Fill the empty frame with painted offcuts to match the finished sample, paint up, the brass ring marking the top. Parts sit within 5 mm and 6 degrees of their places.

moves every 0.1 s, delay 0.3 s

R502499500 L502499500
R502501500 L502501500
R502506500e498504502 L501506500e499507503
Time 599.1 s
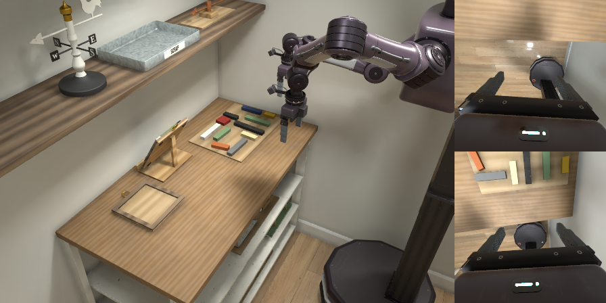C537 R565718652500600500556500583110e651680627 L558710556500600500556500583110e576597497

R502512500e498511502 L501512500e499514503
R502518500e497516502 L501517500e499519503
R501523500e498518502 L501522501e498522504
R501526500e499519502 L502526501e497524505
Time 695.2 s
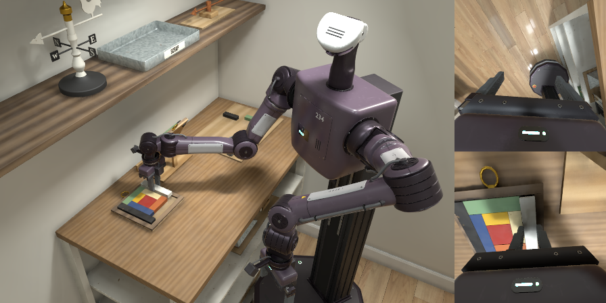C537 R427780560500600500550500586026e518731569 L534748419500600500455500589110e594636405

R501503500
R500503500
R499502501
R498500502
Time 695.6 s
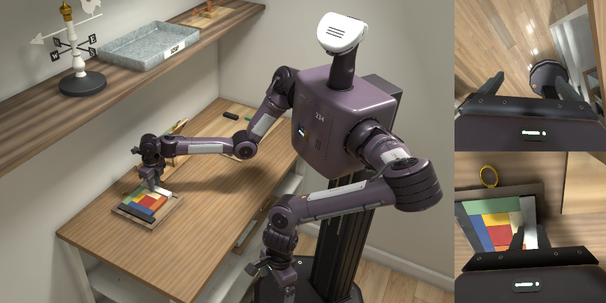C537 R427781560500600500550500586026e518731569 L534748419500600500455500589110e594636405

hold
R499499501500500500510
hold
hold
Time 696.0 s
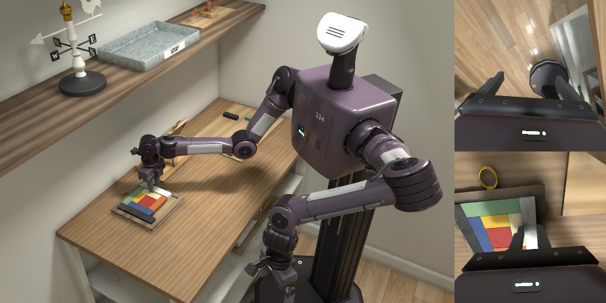C537 R427782561500600500550500586026e517731569 L534748419500600500455500589110e594636405

hold
hold
hold
hold
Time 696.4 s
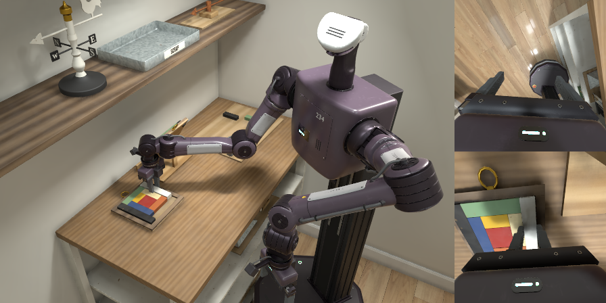C537 R427782561501600500550500586032e517731569 L534748419500600500455500589110e594636405

hold
hold
hold
R502499500
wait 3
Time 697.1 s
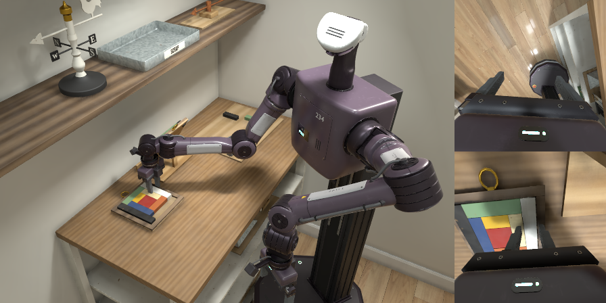C537 R426782561500600500550500586036e517731569 L534748419500600500455500589110e594636405

R501497500
R501494500
R501489500
R504486499500500500503
R513488493
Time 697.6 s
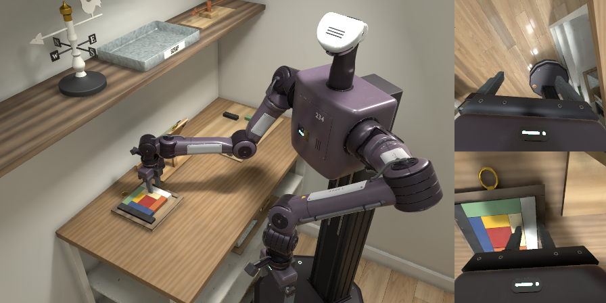C537 R427782561500600500550500586036e517731569 L534748419500600500455500589110e594636405

R526493489
R542497500
R554499517500501500500
R556500532500506500500
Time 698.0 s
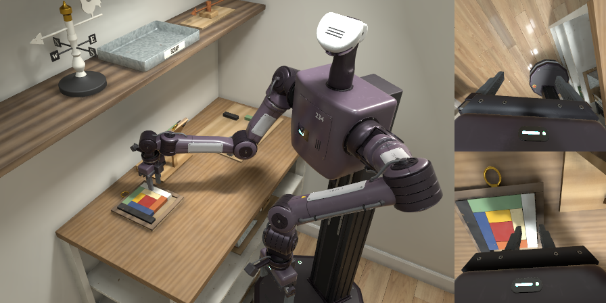C537 R429776559500600500551500586036e519732569 L534748419500600500455500589110e594636405

R553500542500513500500e548511509
R548500548500522499500
R546501550500529499500
R544501551500533499500
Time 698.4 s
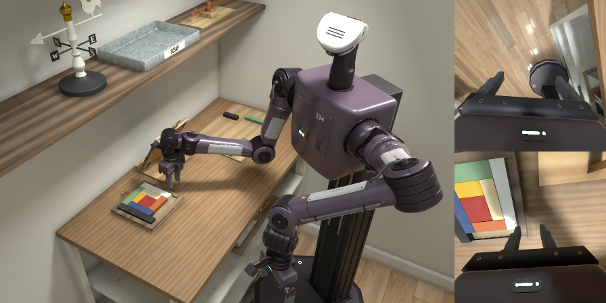C537 R450776564500600500554500584039e538740572 L534748419500600500455500589110e594636404

R543500553500534499500
R542500554500534500500
R542501554500534500500
R541501554501534499500
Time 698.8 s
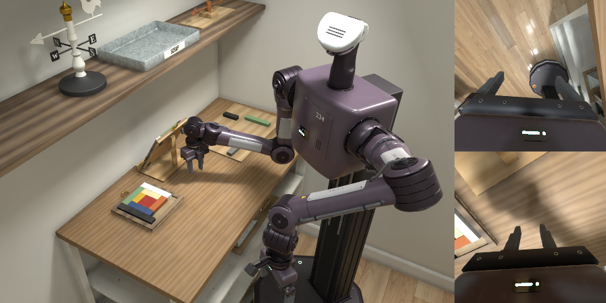C537 R468776583500600500578500562039e558742575 L534748419500600500455500589110e594636405

R541502555501534499500
R541504555500534500500
R542506553500534500500
R540507549501532499500
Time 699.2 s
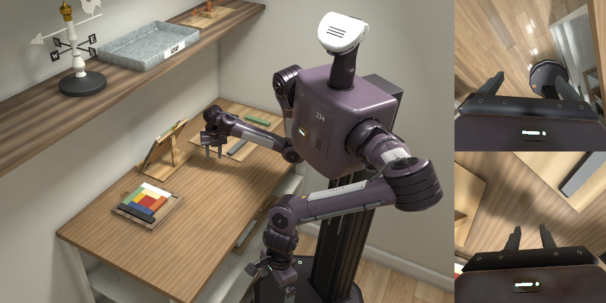C537 R488776608500600500600500509039e569741574 L534748419500600500455500589110e594636405

R536507542501528499500
R525505528500519500500
R514503515500510500500
R506501507
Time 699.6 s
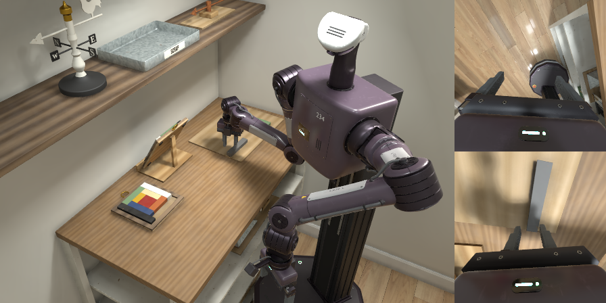C537 R506778631500600500592500460039e571740572 L534748419500600500455500589110e594636405

hold
hold
R501500500
hold
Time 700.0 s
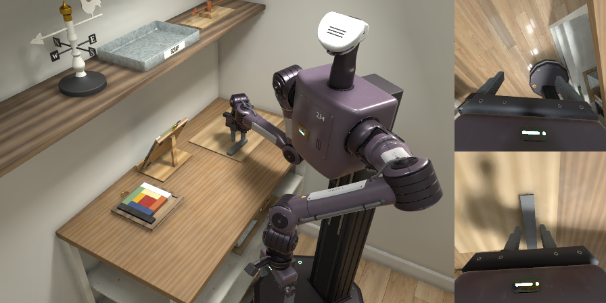C537 R513779639500600500583500444039e569740573 L534748419500600500455500589110e594636405

hold
hold
R500501500
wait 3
R501505501
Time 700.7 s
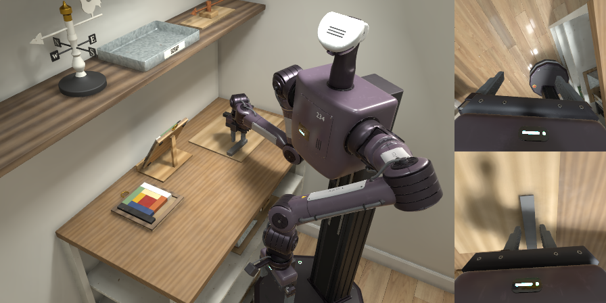C537 R513779639500600500583500444039e570740573 L534748419500600500455500589110e594636405

R501509501
R500509501
R500506501500500500477
R501503500
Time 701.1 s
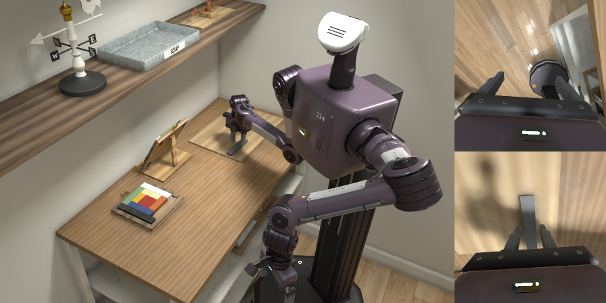C537 R513781639500600500583500444039e569740572 L534748419500600500455500589110e594636405

R501501500
hold
hold
hold
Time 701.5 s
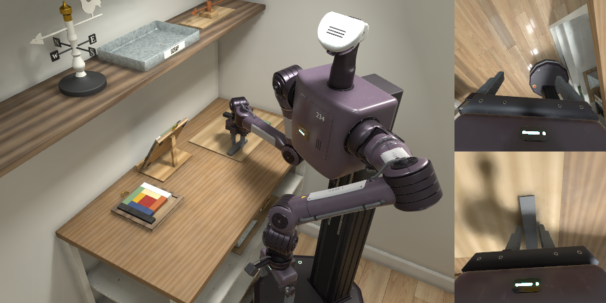C537 R513783639500600500583500444035e569741571 L534748419500600500455500589110e594636405

R501499501
R501496501
R501491500
R500483500
R499477498
R492480489
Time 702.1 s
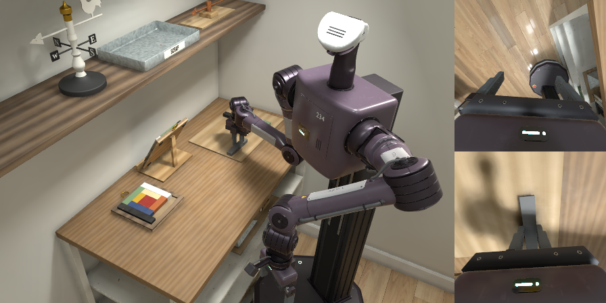C537 R513783639500600500583500444026e569741571 L534748419500600500455500589110e594636405

R483487477
R474494463500499500500
R467498452500498500500
R463500448
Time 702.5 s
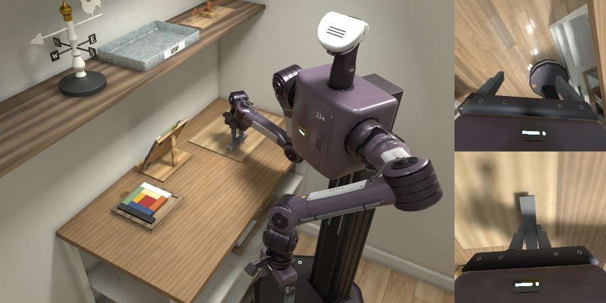C537 R511775636500600500583500444026e571740575 L534748419500600500455500589110e594636405

R462500447499499500500
R462500447499498501500
R461499447
R461499447499499501500
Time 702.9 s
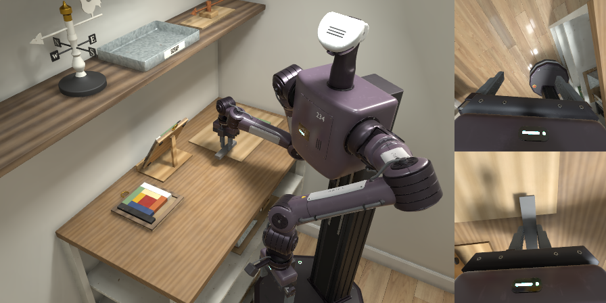C537 R497773617501600501584500445026e574739579 L534748419500600500455500589110e594636405

R461499447499499500500
R461499446499498500500
R461499446
R461499447499499501500
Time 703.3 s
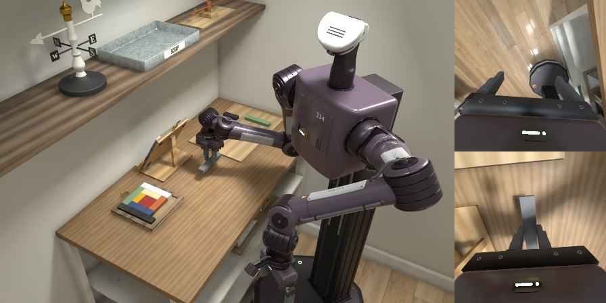C537 R483773597500600501585500447026e566740585 L534748419500600500455500589110e594636405

R461500447
R461502447
R461504448500499501500
R463505451
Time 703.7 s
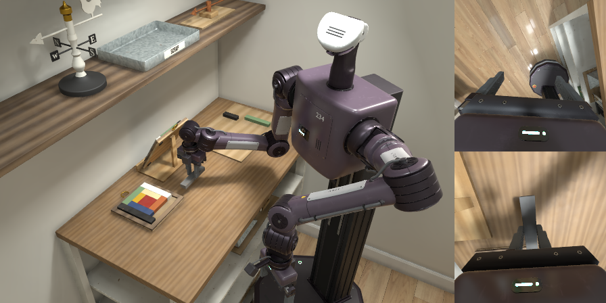C537 R466774573501600500586499449026e548740584 L534748419500600500455500589110e594636405

R467504456
R478502470
R488500485
R496500495
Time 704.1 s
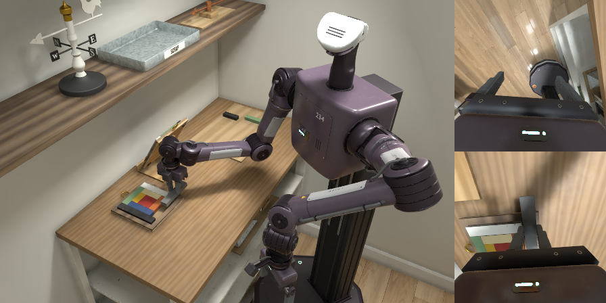C537 R447776548501600501586499450026e530737573 L534748419500600500455500589110e594636405

hold
R500499501
hold
hold
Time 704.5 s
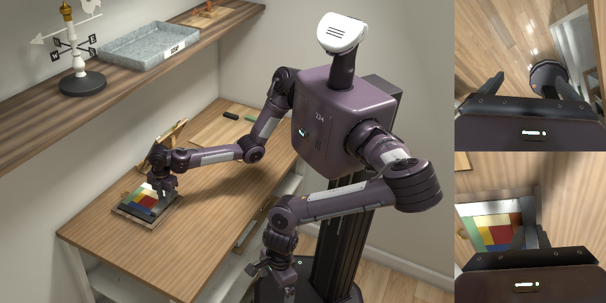C537 R441777539501600500587500450026e524734567 L534748419500600500455500590110e594636404

hold
hold
R500498502
hold
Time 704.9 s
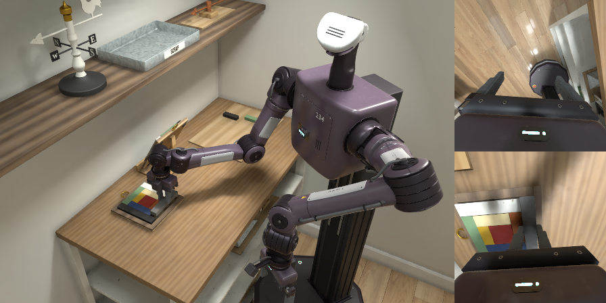C537 R440777539501600500587500450026e524734567 L534748419500600500455500589110e594636405

hold
hold
R501502501
R501504501
R501505501
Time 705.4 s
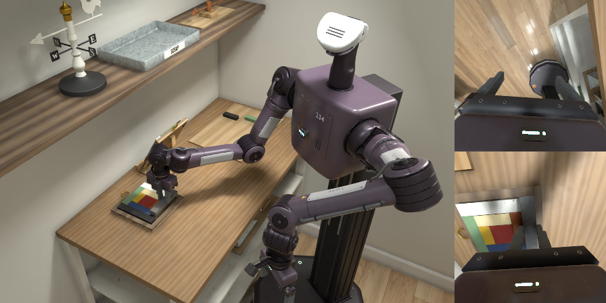C537 R440777539501600500587500450026e524734567 L534748419500600500455500589110e594636405

R501505500
R499504500
R498502500
R497500499
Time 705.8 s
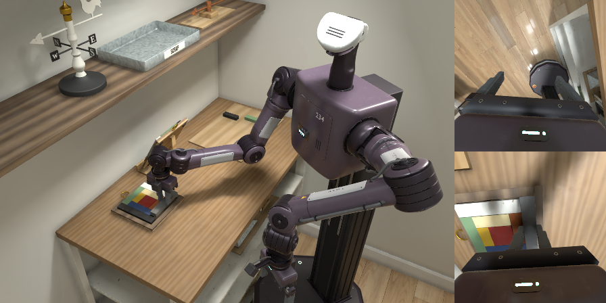C537 R440779539501600500587500450026e524734566 L534748419500600500455500589110e594636405

R498500499
R499501501500500501500
R499503501
R499504501
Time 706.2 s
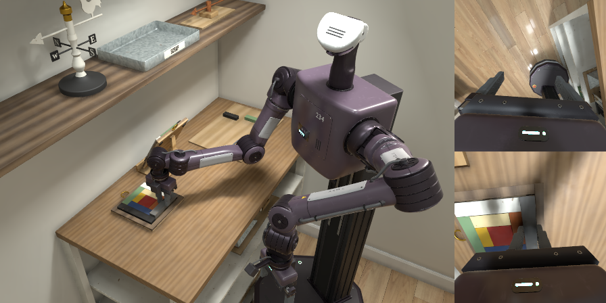C537 R439780538501600500586499449026e523734565 L534748419500600500455500589110e594636405

R499504501
hold
R499502501500500501510
hold
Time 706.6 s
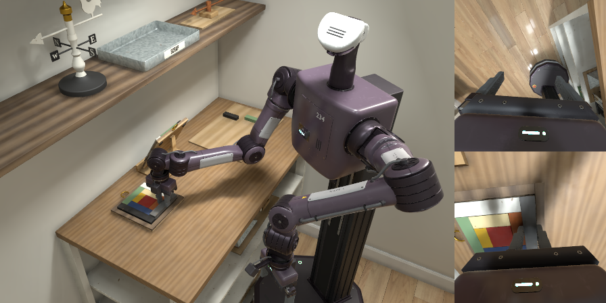C537 R439781538501600500586500449026e523734565 L534748419500600500455500589110e594636405

hold
R500500501
hold
hold
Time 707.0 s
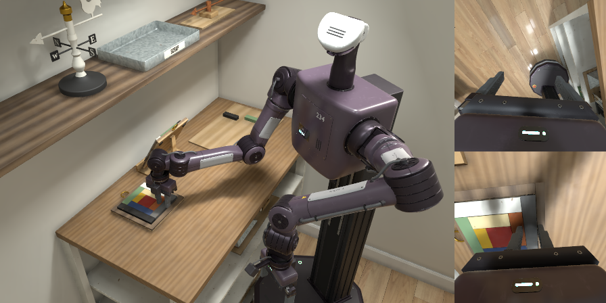C537 R439782538500600500586500449036e524734565 L534748419500600500455500589110e594636405

hold
hold
R501494501
R501486500500500500540
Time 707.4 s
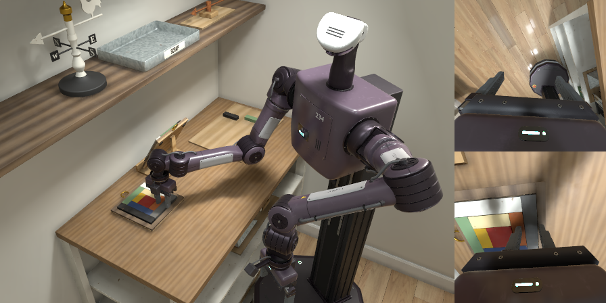C537 R439782538500600500586500449036e524734565 L534748419500600500455500589110e594636405

R499470494500500500540
R497454487500500500540
R495446478500500500540
R494449473500500499540
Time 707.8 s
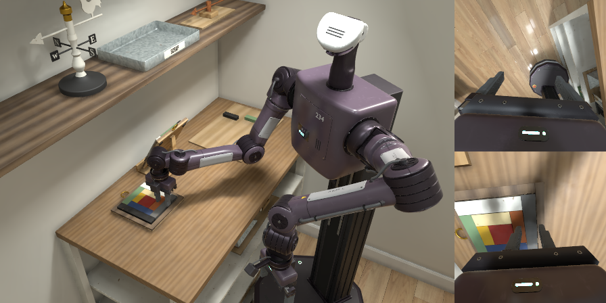C537 R439779538500600500586500449036e523734566 L534748419500600500455500589110e594636405

R495464479500500499528
R498481488
R500492495
hold
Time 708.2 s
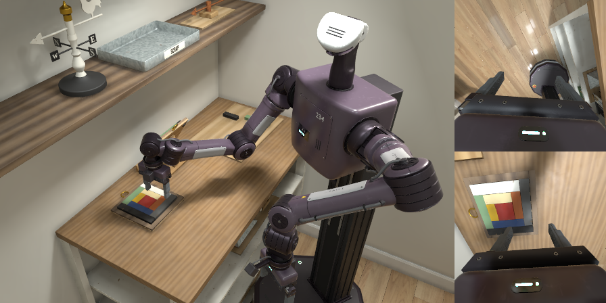C537 R436756528500600500586500450080e514728565 L534748419500600500455500589110e594636405

hold
hold
hold
hold
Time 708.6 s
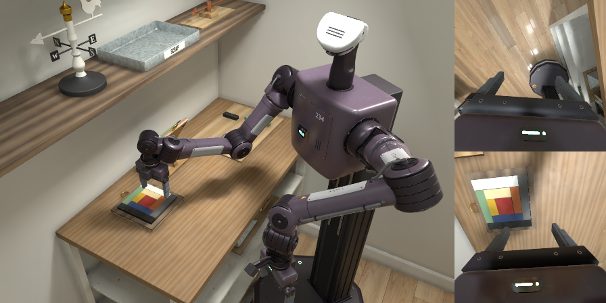C537 R436753526500600501586500449090e511726563 L534748419500600500455500590110e594636404

hold
hold
hold
hold
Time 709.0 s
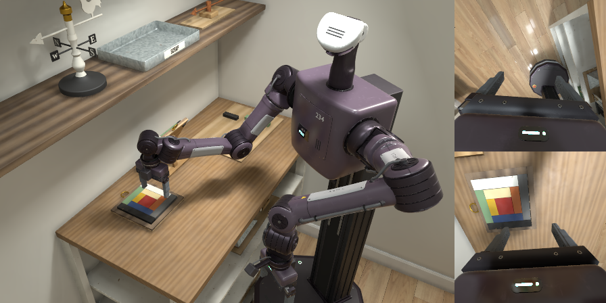C537 R436753525500600501586500449090e511726563 L534748419500600500455500589110e594636404

hold
hold
hold
hold
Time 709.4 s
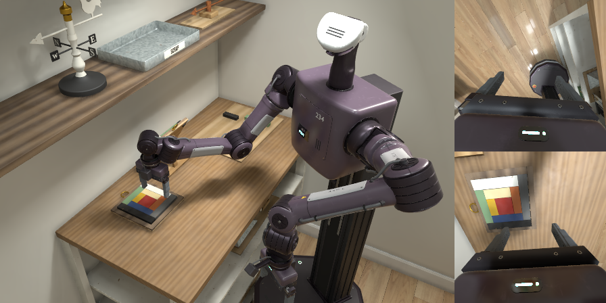C537 R436753526500600500586500449090e511726563 L534748419500600500455500589110e594636404

done
